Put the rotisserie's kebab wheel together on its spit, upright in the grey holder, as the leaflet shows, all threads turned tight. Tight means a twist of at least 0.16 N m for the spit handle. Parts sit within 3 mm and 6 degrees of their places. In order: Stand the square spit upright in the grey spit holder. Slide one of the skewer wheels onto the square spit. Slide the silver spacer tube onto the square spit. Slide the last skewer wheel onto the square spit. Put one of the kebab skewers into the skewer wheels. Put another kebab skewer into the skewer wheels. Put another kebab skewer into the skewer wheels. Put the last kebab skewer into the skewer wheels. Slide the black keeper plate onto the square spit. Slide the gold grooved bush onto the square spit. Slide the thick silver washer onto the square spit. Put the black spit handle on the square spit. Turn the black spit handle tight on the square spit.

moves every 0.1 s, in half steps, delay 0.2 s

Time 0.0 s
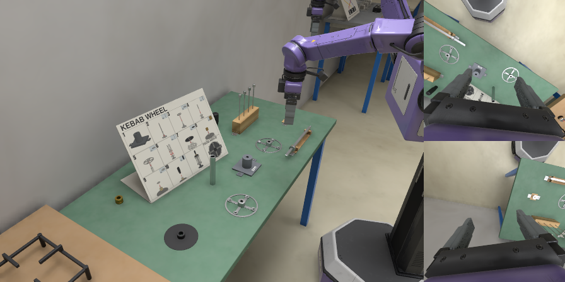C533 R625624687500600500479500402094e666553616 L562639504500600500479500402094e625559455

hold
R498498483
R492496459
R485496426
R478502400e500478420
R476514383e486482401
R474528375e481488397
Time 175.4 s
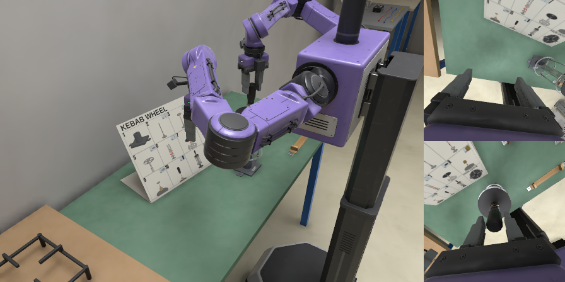C533 R533630533500600500582500558042e579570602 L490636474500600500556500583094e506590392

R500502500498350501500e488572507
R500502500501364502500
R500500500501386502500
R500500500501420502500e493540499
hold
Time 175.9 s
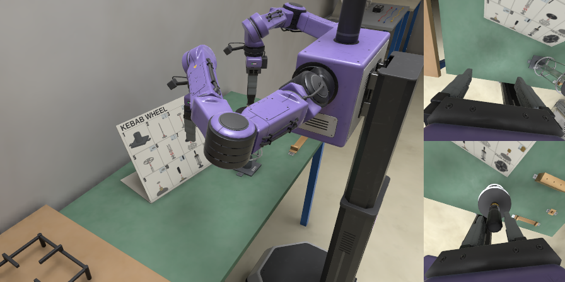C533 R533630533501600499497501600042e577584604 L490636474500600500556500583094e506590392

hold
R500500500500494500460
R500500500500498500460
R500500500500500500460
hold
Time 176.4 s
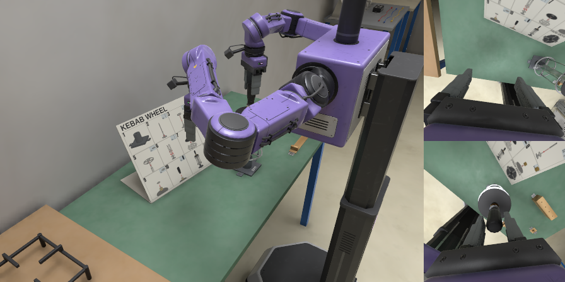C533 R533630533500600500463500593041e576589604 L490636474500600500556500583094e506590392

R500500500500502500500
R500500500500526500500
R500500500500560500500
R500500500500596500500e511452503
R500500500499624498500e512444501
R500500500499638498500
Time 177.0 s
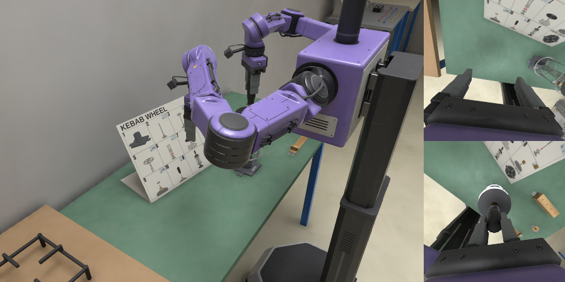C533 R533630533500600500472500596029e576587604 L490636474500600500556500583094e506590392

R500500500499646498500e513436495
R500500500499648498500
R502500499499650498500e517434489
R502500499499650498500
R502500499499650498500e518434483
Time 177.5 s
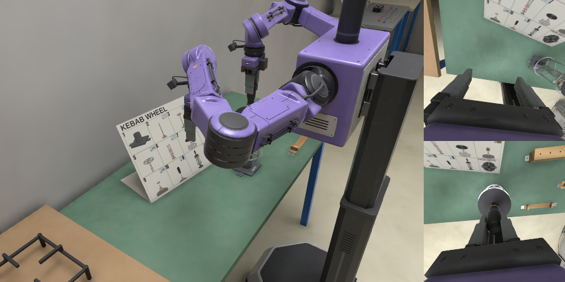C533 R533630533500600500556500583029e578575603 L490636474500600500556500583094e506590392

R500500500499650498500
R500500500499650498500e517436477
R500500500499650498500
R500500500499650498500e520434469
R500500500497650499500
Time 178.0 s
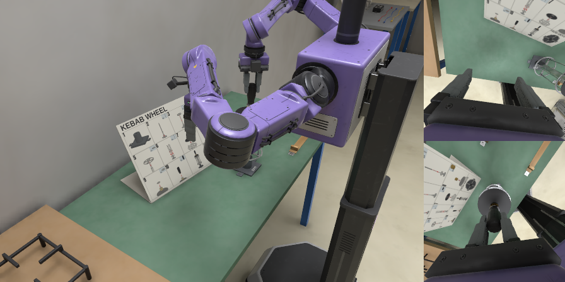C533 R533630533500600500600500499029e582562600 L490636474500600500556500583094e506590392

R500500500499650498500e520436462
R500500500500650500500
R500500500500650500500e522438452
R500500500500650500500
R500500500498650501500e524442444
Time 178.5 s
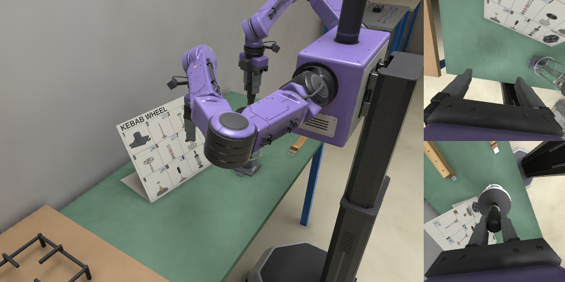C533 R533630533500600500554500416029e585548592 L490636474500600500556500583094e506590392

R500500500498650501500
R500500500498650501500
R500500500498650501500e524448426
R500500500500650500500
R500500500500650500500
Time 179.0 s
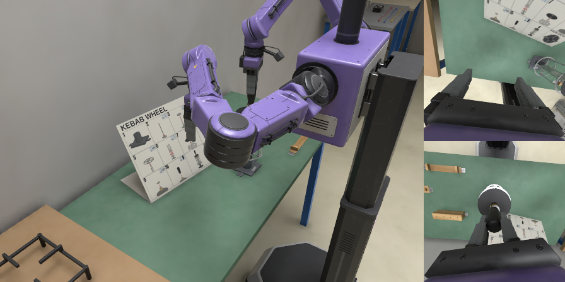C533 R533630533500600500459500409029e590536581 L490636474500600500556500583094e506590392

R500500500500650500500e523462415
R500500500500650500500
R500500500500648500500
R498500501500632500500
R498500501500612500500e513486436
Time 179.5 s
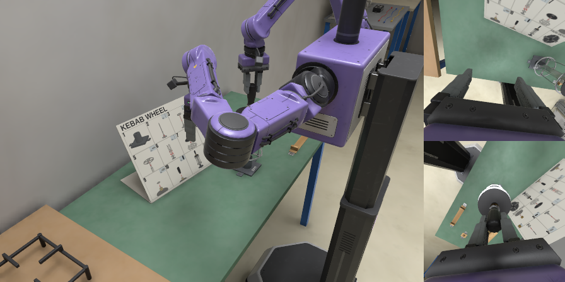C533 R533630533500600500401500484029e595528565 L490636474500600500556500583094e506590392

R498500501500578500500
hold
hold
hold
hold
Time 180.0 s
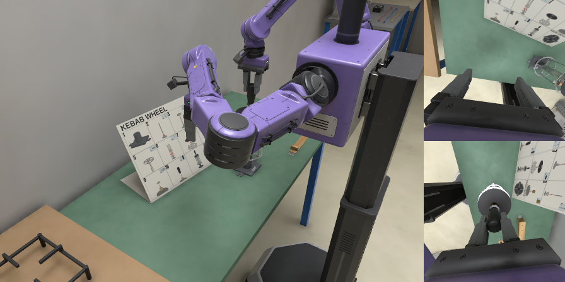C533 R533630533500600500414500551029e597525553 L490636474500600500556500583094e506590392

hold
R502500499500500500513
hold
hold
hold
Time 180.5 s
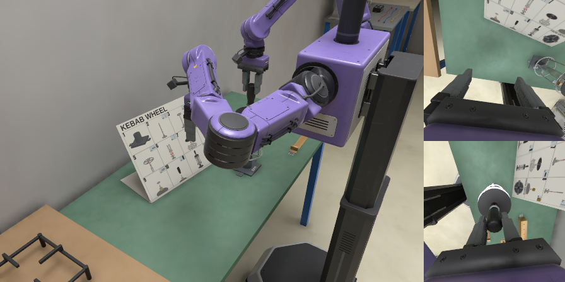C533 R533630533500600500415500553042e597525552 L490636474500600500556500583094e506590392

R500500500500498500500
R500500500500474500500
R500500500500440500500
R500500500498402501500
R501500502498374501500e483520579
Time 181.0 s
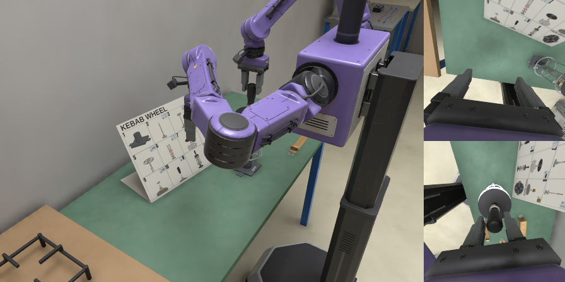C533 R533630533500600500413500549042e597525553 L490636474500600500556500583094e506590392

R501500502498358501500
R501500502500352500500e478534594
R500500500500350500500
R498500501501350502500e474546591
R498498501499350503500
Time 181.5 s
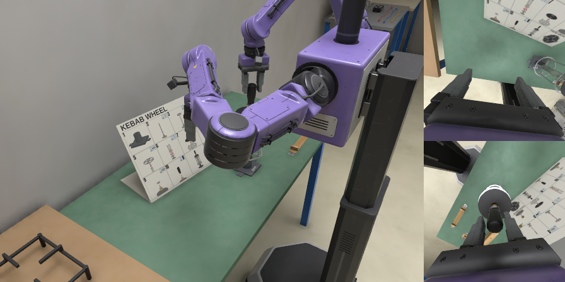C533 R533630533500600499406500467042e594528566 L490636474500600500556500583094e506590392

R498500501498348501500
R501500502500348500500e475560577
R500500500500348500500
R500500500501348502500e475568568
R498500501501348502500
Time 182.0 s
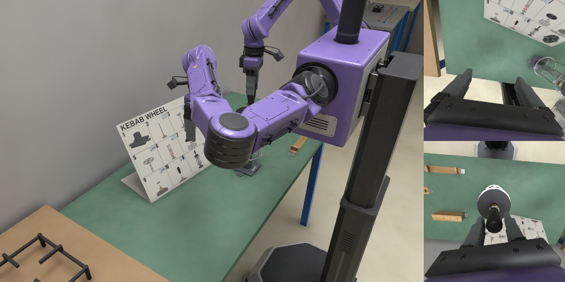C533 R533630533500600499477499403042e590538582 L490636474500600500556500583094e506590392

R500500500501348502500e476570556
R500500500500348500500
R500500500500350500500e480570547
R500500500500350500500
R498500501500348500500e480572535
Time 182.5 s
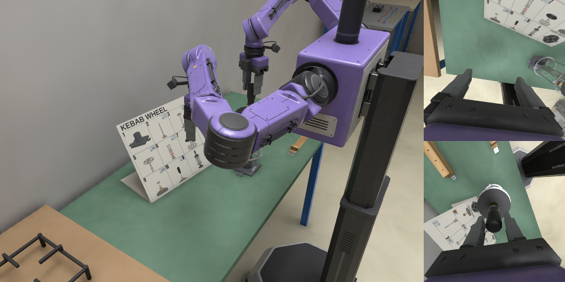C533 R533630533500600500570500429042e585551594 L490636474500600500556500583094e506590392

R500500500500348500500
R500500500500348500500e481574528
R501500502498348501500
R501500502498348501500e481576519
R500502500499348503500
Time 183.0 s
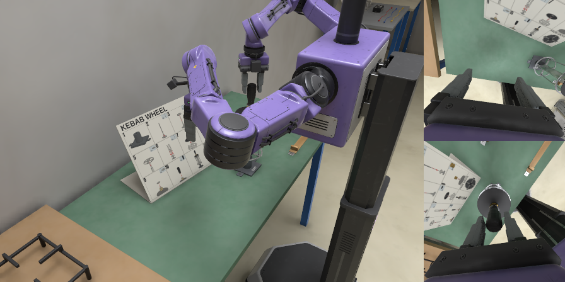C533 R533630533501600500598499521042e581564600 L490636474500600500556500583094e506590392

R500502500501348502500e484570513
R500502500501348502500
R500500500500348500500e485570506
R500500500500350500500
R500500500500364500500e488570502
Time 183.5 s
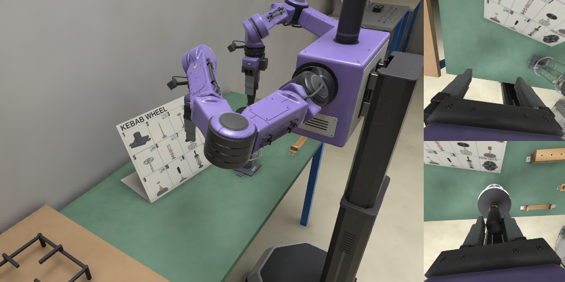C533 R533630533500600500535500594042e578577604 L490636474500600500556500583094e506590392

R500500500500386500500
R500500500500420500500
hold
hold
R500500500500494500460
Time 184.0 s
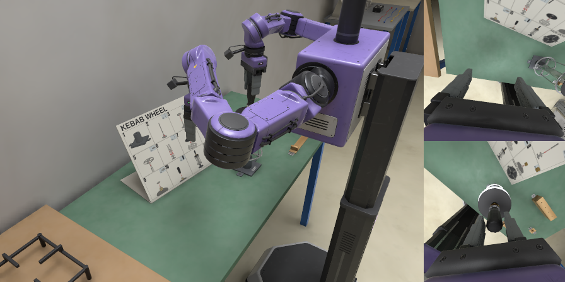C533 R533630533501600500458500591042e575589604 L490636474500600500556500583094e506590392

R500500500498498501460
R500500500498500501469
hold
R500500500500502500500
R500500500500526500500
R500500500500560500500e507474505
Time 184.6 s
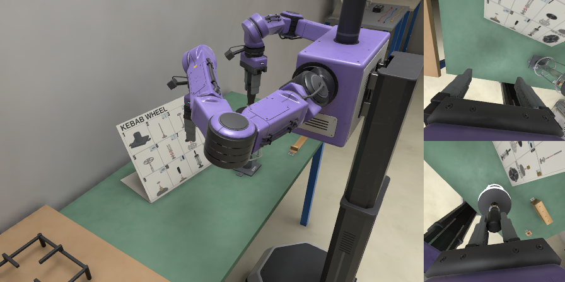C533 R533630533501600500454501589029e575590604 L490636474500600500556500583094e506590392

R500500500500596500500
R500500500500624500500e514444504
R500500500500638500500
R500500500500646500500e514436497
R500500500500648500500
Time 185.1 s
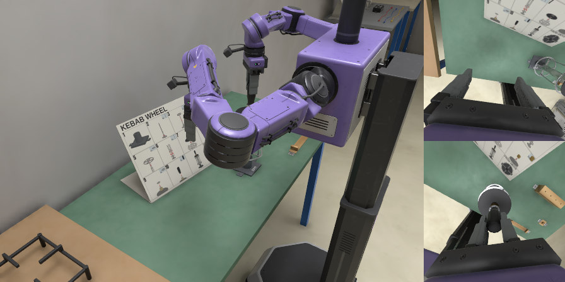C533 R533630533500600500492500600029e576584604 L490636474500600500556500583094e506590392

R500500500500650500500e516434492
R500500500500650500500
R500500500499650498500e517434484
R500500500499650498500
R500500500499650498500e517434477
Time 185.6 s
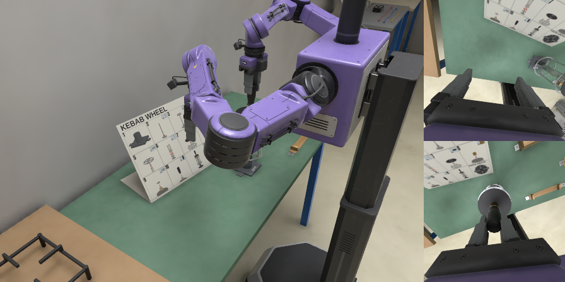C533 R533630533500600500578500563029e579571603 L490636474500600500556500583094e506590392

R500500500499650498500
R500500500499650498500e519434472
R501500502499650498500
R500500500499650498500e520436465
R500500500499650498500
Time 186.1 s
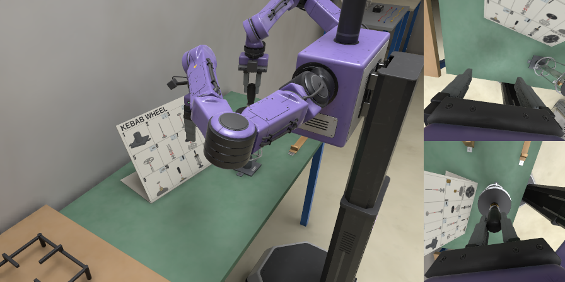C533 R533630533500600500595500470029e583558598 L490636474500600500556500583094e506590392

R502500499499650498500e521438455
R500500500499650498500
R502500499499650498500e523440445
R500500500499650498500
R500500500499650498500e522444436
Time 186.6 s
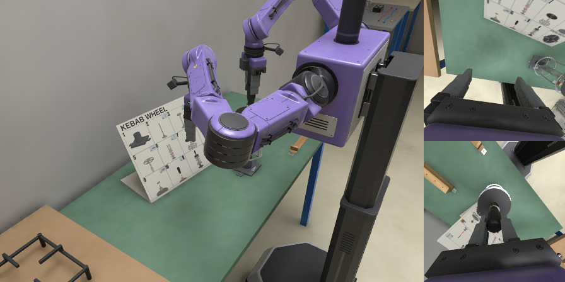C533 R533630533500600500527500404029e587545590 L490636474500600500556500583094e506590392

R500500500499650498500
R500500500497650499500
R500500500497650499500e524452421
R500500500500650500500
R500500500500650500500e522464418
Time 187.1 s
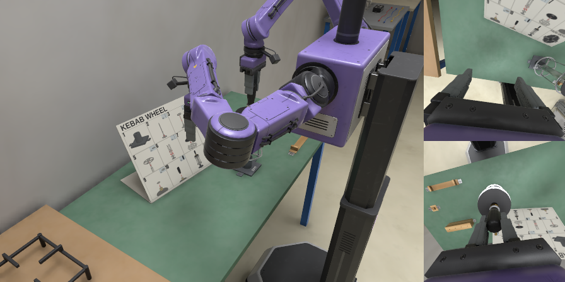C533 R533630533500600500434500425029e591534576 L490636474500600500556500583094e506590392

R500500500500648500500
R500500500500632500500
R500500500500612500500
R500500500500578500500
hold
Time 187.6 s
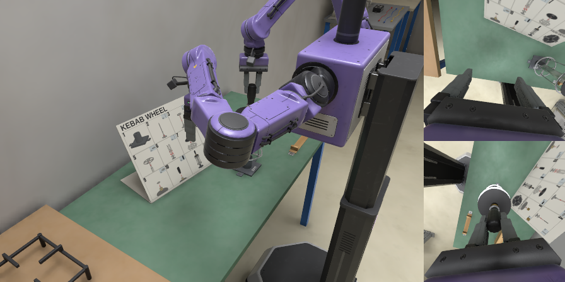C533 R533630533500600500401500512029e596527560 L490636474500600500556500583094e506590392

hold
hold
hold
hold
R500500500500500500513
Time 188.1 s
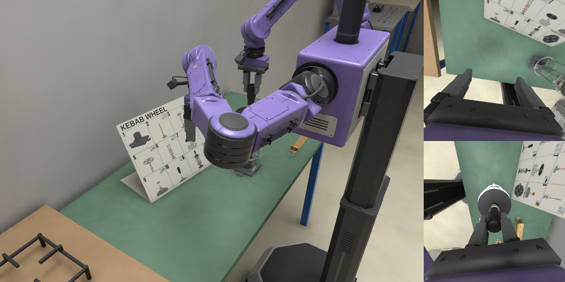C533 R533630533500600500410500545029e597525554 L490636474500600500556500583094e506590392

hold
R501500502500498500500
R501500502500474500500
R501500502500440500500e491510546
R502500499500402500500
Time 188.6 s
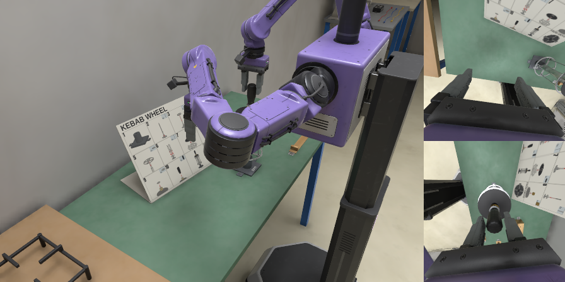C533 R533630533500600500411500545042e597525554 L490636474500600500556500583094e506590392

R500500500500374500500
R500500500500358500500e477530589
R498500501500352500500
R498500501500350500500
R499500503500350500500e475550588
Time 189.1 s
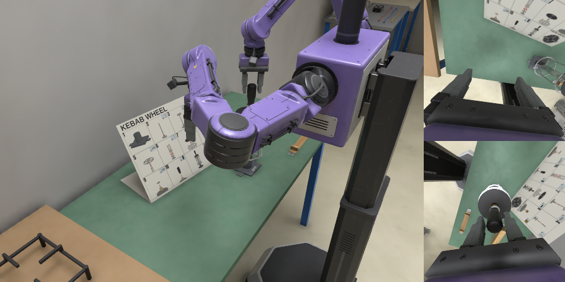C533 R533630533500600500401500486042e595528565 L490636474500600500556500583094e506590392

R501500502500348500500
R501500502498348501500e475560584
R500500500498348501500
R500500500498348501500e474566571
R498500501501348502500
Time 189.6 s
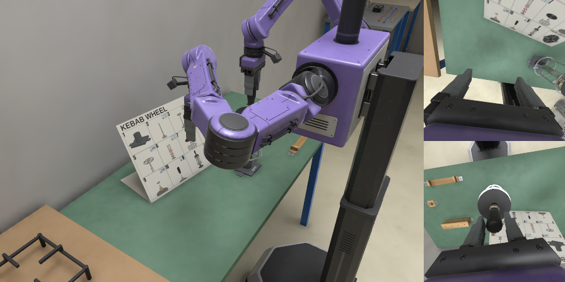C533 R533630533501600500458500409042e590537581 L490636474500600500556500583094e506590392

R498500501501348502500e477570558
R498500501501350502500
R500500500500350500500e478574548
R500500500500350500500
R501500502500348500500e480574538
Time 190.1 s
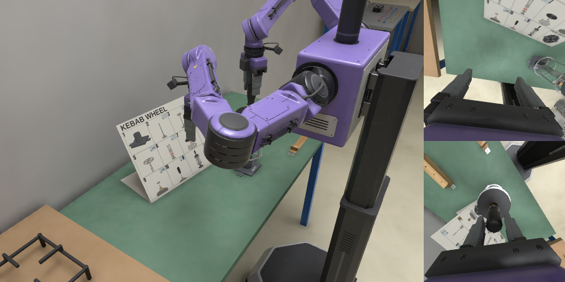C533 R533630533500600500554500416042e585549593 L490636474500600500556500583094e506590392

R500500500500348500500
R500500500501348502500e481570528
R500500500498348501500
R500502500498348501500e483574523
R500502500500348500500
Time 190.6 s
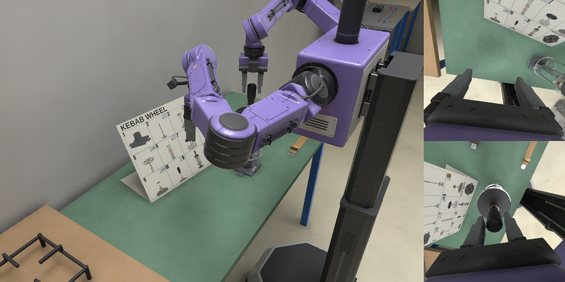C533 R533630533501600500600499501042e581563600 L490636474500600500556500583094e506590392

R500502500501348502500e482574514
R500500500501348502500
R500500500499348503500e486574508
R500500500500348500500e488572507
R501500502500348500500
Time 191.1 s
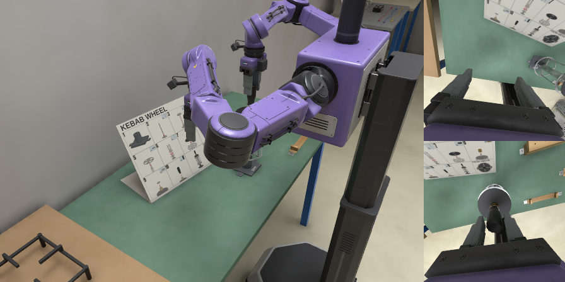C533 R533630533500600500553500585042e578576604 L490636474500600500556500583094e506590392

R500500500500364500500e488564499
R500500500500386500500
R500500500500422500500
R500500500500454500500
hold
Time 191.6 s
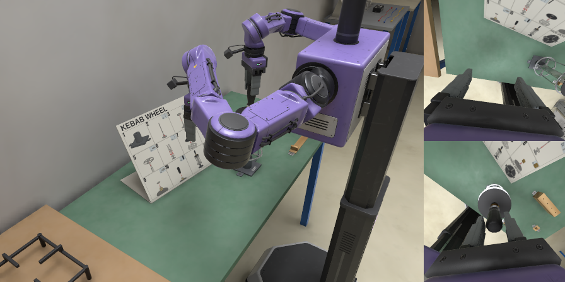C533 R533630533500600500462501593042e576589604 L490636474500600500556500583094e506590392

R500500500500494500460
R500500500500498500460
R500500500500500500469
hold
R501500502500502500500
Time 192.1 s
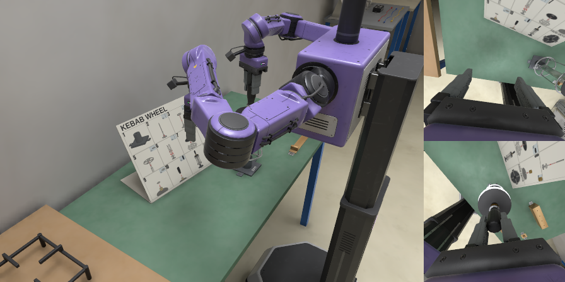C533 R533630533500600500445501583029e575591604 L490636474500600500556500583094e506590392

R501500502500528500500e504494503
R501500502500560500500
R500500500500598500500e509458504
R500502500500622500500
R500502500500638500500e512438501
R500502500500646500500
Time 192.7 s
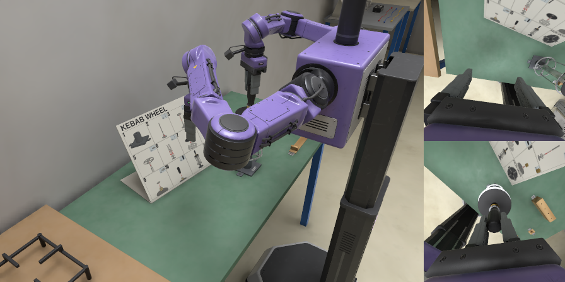C533 R533630533500600499466501594029e576589604 L490636474500600500556500583094e506591392

R500502500500648500500e513434495
R500502500499650498500
R500502500499650498500e515434490
R500502500499650498500
R500502500499650498500e516436483
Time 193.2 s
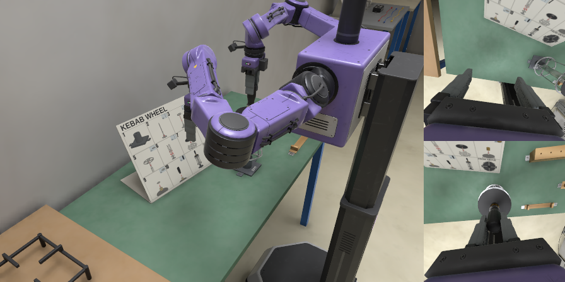C533 R533630533500600500556500583029e578576604 L490636474500600500556500583094e506590392

R500502500499650498500
R500502500499650498500e517436477
R502502499499650498500
R502502499499650498500e518436470
R500502500499650498500
